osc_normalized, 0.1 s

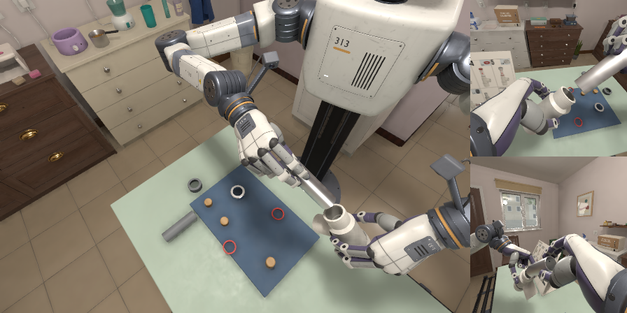R 501 20 1181, 0 83 -56, 77 36 53, 23, tips 15 26 124, 24 63 125, 6 65 125, -10 43 56, -22 42 51. L 502 148 1075, -18 -56 -81, -98 13 13, 45, tips 15 -17 124, 23 -76 125, 6 -77 125, -10 -42 56, -22 -41 51. Base. Camera 720 55 1529, -44 -35 -83, -57 82 -4

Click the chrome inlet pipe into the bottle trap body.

[0.000, 0.005, 0.000, 0.000, 0.000, 0.000, 0.83, 0.000, 0.000, 0.000, 0.000, 0.000, 0.000, 0.000, 0.000, 0.000, 0.000, 0.000, 0.000, 0.000, 0.000, 0.000, 0.000, 0.000, 0.000, 0.003, 0.004, -0.004, 0.38, 0.000, 0.000, 0.000, 0.000, 0.000, 0.000, 0.000, 0.000, 0.000, 0.000, 0.000, 0.000, 0.000, 0.000, 0.000, 0.000, 0.000, 0.000]
